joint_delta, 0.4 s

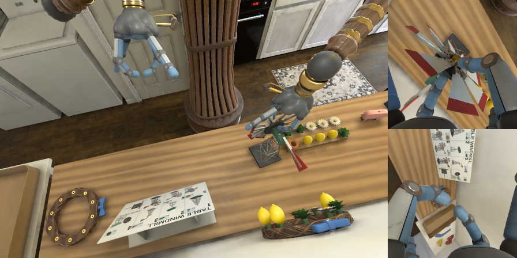R joints 78 80 -70 140 59 -99 102, 606 -400 1351, 62 -19 -76, 45 -70 55, 17, tips 0 -19 163, 146 0 158, 0 18 163, -146 0 157. L joints 30 97 -114 91 101 -56 64, 736 75 1076, 4 -18 -98, -99 -12 -2, 35, tips 0 28 179, 145 0 158, 0 -27 179, -145 0 158. Torso joints 504. Base. Camera 1043 -287 1754, -47 2 -88, 20 97 -9

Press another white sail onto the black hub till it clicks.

R499501503500503499501501t500500500i500500500m500500499r500500500 L372536443429504379559501t500500500i501500499m500500499r500500501 T499 B500500500
